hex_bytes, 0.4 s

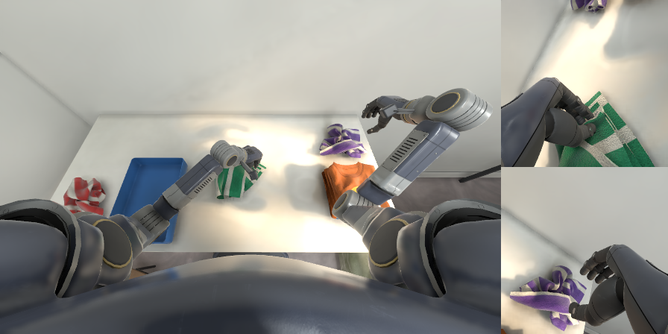R 404 433 402, 0 99 15, 1 -15 99, 47, tips 15 16 124, 21 77 126, 4 77 125, -12 78 122, -27 80 109. L 12 641 341, 0 100 -1, -72 -1 -69, 3, tips 16 -35 125, 20 -53 126, 3 -53 127, -12 -47 122, -28 -49 109. Base. Head 0 62. Camera 666, 0 88 47, 100 0 0

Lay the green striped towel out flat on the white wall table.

80080080080080080084C8008008008008008008008008008008008008008008007FA8257708417FE805FFF80080080080080080080980C800800800800800800800800800800800800
